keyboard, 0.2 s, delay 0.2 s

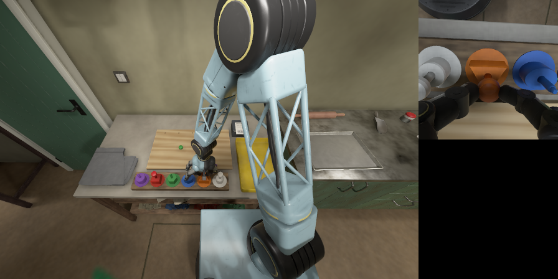R -31 800 396, -3 100 0, -100 -3 1, 22, tips 0 -23 174, 30 95 176, 0 23 176, -30 95 176. Base. Camera 925, 0 78 62, 100 0 0

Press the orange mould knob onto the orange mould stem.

> r3 z2 thumb 0 -3 1 middle 0 5 1
